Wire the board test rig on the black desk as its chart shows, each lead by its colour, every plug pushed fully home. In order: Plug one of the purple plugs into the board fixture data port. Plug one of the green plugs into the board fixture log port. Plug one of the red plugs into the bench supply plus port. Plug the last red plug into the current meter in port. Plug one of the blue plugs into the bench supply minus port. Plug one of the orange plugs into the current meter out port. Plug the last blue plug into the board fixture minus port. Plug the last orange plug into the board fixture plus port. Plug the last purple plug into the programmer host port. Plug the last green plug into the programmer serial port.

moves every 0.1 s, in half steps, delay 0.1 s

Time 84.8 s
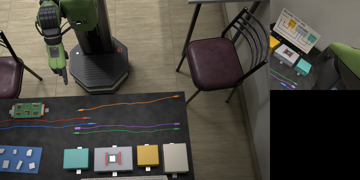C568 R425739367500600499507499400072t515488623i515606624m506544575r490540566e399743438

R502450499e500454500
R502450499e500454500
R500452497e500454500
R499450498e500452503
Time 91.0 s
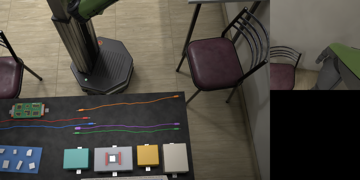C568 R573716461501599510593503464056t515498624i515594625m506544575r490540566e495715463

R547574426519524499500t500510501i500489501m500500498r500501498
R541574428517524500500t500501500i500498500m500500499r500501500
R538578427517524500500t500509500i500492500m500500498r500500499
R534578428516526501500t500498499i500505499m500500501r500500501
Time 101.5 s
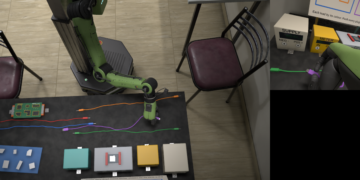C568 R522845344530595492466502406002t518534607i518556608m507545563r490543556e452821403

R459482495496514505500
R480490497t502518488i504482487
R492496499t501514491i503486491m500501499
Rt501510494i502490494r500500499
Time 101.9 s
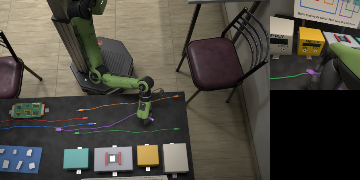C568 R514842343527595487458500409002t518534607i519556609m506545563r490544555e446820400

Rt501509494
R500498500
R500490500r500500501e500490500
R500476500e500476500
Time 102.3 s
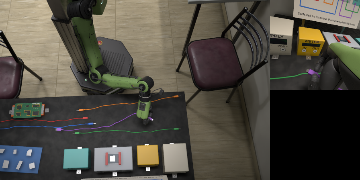C568 R514842343527595487458500409002t518534606i518556609m506546562r490544555e446820400

R500460500e500462500
R500448500e502454499
R500444500e502452499
R501448502e502454499
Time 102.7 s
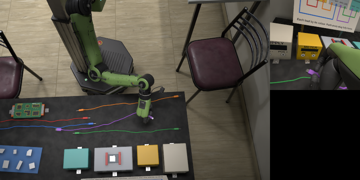C568 R514831343527595487458500409002t518534606i518556609m506546562r490544556e447810400

R501456502e500456500
R500458500e498456501
R500462500e498456501
R498472501e497464502
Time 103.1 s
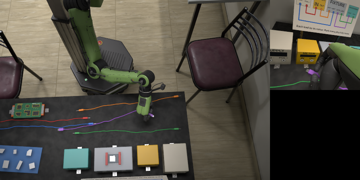C568 R514822343527595487458500409002t518534606i518556609m506546562r490544556e447801400

hold
R500498500
hold
hold
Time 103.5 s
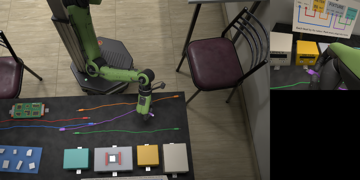C568 R514821343527595487458500409002t518534606i518556609m506546562r490544556e446798400

hold
B502500499
B511500490
B526499476
R503502498 B541499463
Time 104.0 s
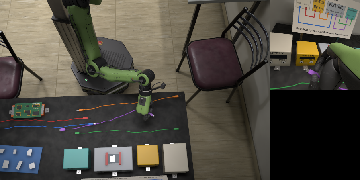C568 R514820342527595487457500410002t518534606i518556609m506546562r490544556e447798400

B548498459
B545499461
B534499470
B517500485
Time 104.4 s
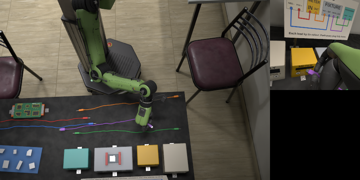C568 R513821325525596484446500416002t518534606i518556609m506546562r490544556e452798390

R494494505
hold
hold
hold
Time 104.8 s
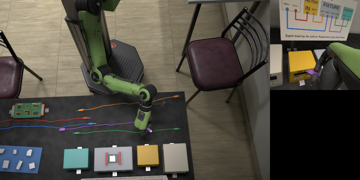C568 R511820324525595483445500416002t518534606i518556609m506546562r490544556e453798390

hold
hold
hold
R485510503498502501500
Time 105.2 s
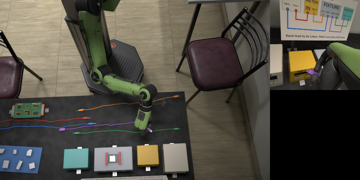C568 R511821323525595483445500416002t518534606i518556609m506546562r490544556e453798390

R466524505498508504500
R442538508499518506500
R422546512500528507500
R413550517500536507500
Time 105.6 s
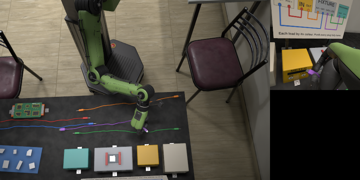C568 R502826325520596480438497422002t518534606i518556609m506546562r490544556e444800391

R413550519499538508500
R414550518499538508500t500510494m500500501
R416550517499538508500t500509494
R419548515498540507500
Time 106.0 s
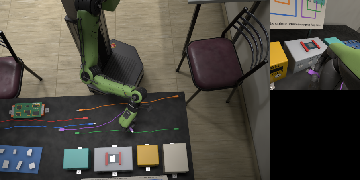C568 R484837328509597475419493441002t518534606i518557609m506546562r490544556e436802392

R422546512496540508500
R426546507496538508500
R431546501495538506500
R440546489495538504500
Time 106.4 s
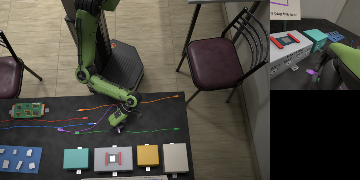C568 R470846330498596472408488463002t518534606i518557609m506546563r490544556e432803394

R449544478497536502500
R467534472499524498500t500510494
R484522472500512497500t501512493i503488493
R494510482500504497500t501514491i503486491
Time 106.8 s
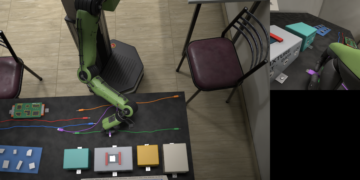C568 R459855325490595471402486487002t518534606i518557609m506546563r490544556e437803393

Rt501514492
R500498500t500509494i502491494m500500499
hold
hold
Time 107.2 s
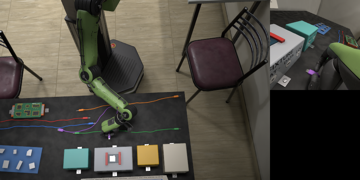C568 R458856324491595472402487488002t518534606i518557609m506546563r490544556e437803393

hold
R502506493495502496500
R504510485490504493500
R503510473487506489500
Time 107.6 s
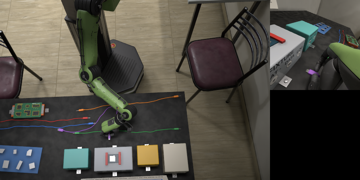C568 R458857322492595470401488489002t518534606i518557608m507546562r490544556e437803393

R504506465490506490500
R503502463494502492500
R504500468498500494500t500510494i502489494m500500501
R501498474t500509495i502490495
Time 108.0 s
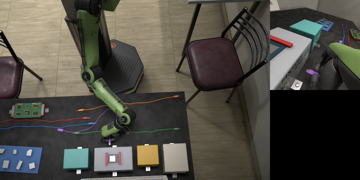C568 R459858315498593465400495492002t518534606i518557608m507546562r490544556e440801391

R501498482500500497500
R500498490t501509495
R500500497
hold
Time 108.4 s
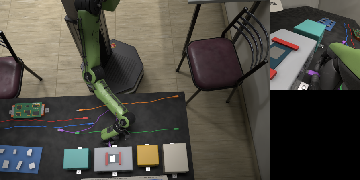C568 R459858312499594465400496493002t517534606i519557609m506546563r490544556e443799390

hold
R500500500
R497502500
hold
hold
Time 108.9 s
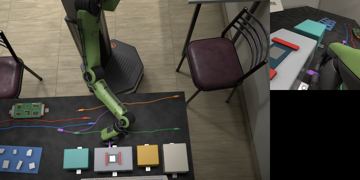C568 R459858312499594465400496493002t517534606i519557609m506546563r490544556e442799390

hold
R502498499
R500498497
R501498494502500499500
R501500494
R502500496
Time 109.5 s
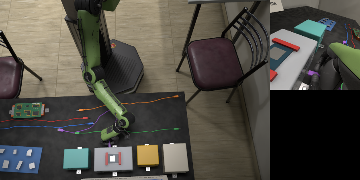C568 R459858311500594465400497493002t517534606i519557609m506546563r490544556e443799389

R502500496499498498500t502510494i502489493
R502500493t502512493i503487492
R501500492t502514492i503486491
R503500490t503516490i504484489
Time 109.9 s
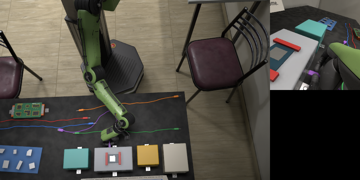C568 R459858311500594465400497492002t517534606i518557609m506546563r490544556e444799389

R503500490t503518489i504482487
R503500490500500497500t504520488i505480486
R503500488
Rt504520487
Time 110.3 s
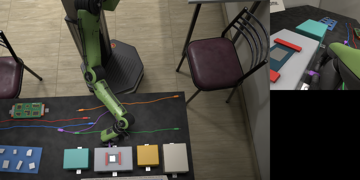C568 R459858310501594466400498492002t516535606i518557609m506546563r490544556e444798389

hold
hold
hold
R501498512500498503500
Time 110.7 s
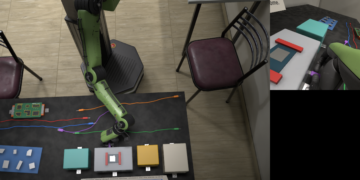C568 R459858310501594466400499492002t516535606i518557609m506546563r490544556e445798389

R500500530500500507500
R498506551503502510500t504518488i504482486
R495510561504502509500t503514492i503486490m500500499r500500499
R496514560504502509500t502509494i502490493
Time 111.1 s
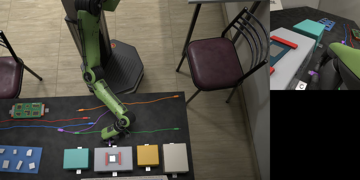C568 R459858315497594466400495492002t517535606i518557609m506546563r490544556e442800391

R496520552505502506500t502511493i502488492
R498524538t502510494i502489493
R499524526503500500500t501509495i502490494
R499520513r500500501
